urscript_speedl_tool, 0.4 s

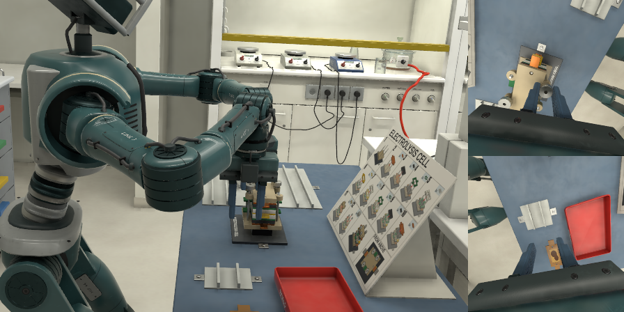R 47 448 1108, 0 100 0, 100 0 3, 42. L 66 485 1378, 0 100 0, -99 0 -12, 24. Base. Camera 619, 2 29 96, 100 -5 0

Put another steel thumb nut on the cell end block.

speedl(in_tool([0.000, 0.000, 0.000, 0.00, 0.00, 0.00]), a=5) # right
rq_move(158) # right
speedl(in_tool([0.000, 0.002, 0.017, 0.00, 0.00, 0.50]), a=5) # left
rq_move(255) # left
set_base([0.000, 0.000, 0.000])
